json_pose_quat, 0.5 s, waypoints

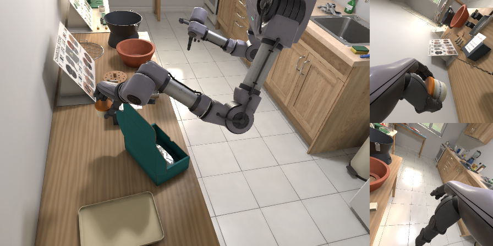R 274 -364 1038, 13 -3 -99, -23 -97 0, 96, tips 15 -12 123, 26 105 124, 5 106 125, -16 106 122, -40 102 103. L 586 323 1116, 52 3 -86, -44 86 -24, 47, tips 15 -11 124, 23 -72 125, 5 -74 125, -12 -43 56, -28 -40 51. Base. Camera 350 1078 1748, -5 -74 -67, -100 -1 8
{"right": {"position": [0.274, -0.364, 1.038], "rotation": [0.008, 0.991, -0.114, 0.067], "gripper": 0.096, "thumb": [0.015, -0.012, 0.123], "index": [0.026, 0.105, 0.124], "middle": [0.005, 0.106, 0.125], "ring": [-0.016, 0.106, 0.122], "little": [-0.040, 0.102, 0.103]}, "left": {"position": [0.586, 0.323, 1.116], "rotation": [0.263, -0.255, 0.929, -0.056], "gripper": 0.047, "thumb": [0.015, -0.011, 0.124], "index": [0.023, -0.072, 0.125], "middle": [0.005, -0.074, 0.125], "ring": [-0.012, -0.043, 0.056], "little": [-0.028, -0.040, 0.051]}, "base": [0.000, 0.000, 0.000]}

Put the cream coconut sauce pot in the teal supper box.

{"right": {"position": [0.274, -0.364, 1.039]}, "left": {"position": [0.536, 0.229, 1.156], "rotation": [0.260, -0.231, 0.935, -0.064], "gripper": 0.032, "thumb": [0.016, -0.030, 0.122], "index": [0.022, -0.064, 0.124], "middle": [0.005, -0.065, 0.123], "little": [-0.027, -0.040, 0.051]}}
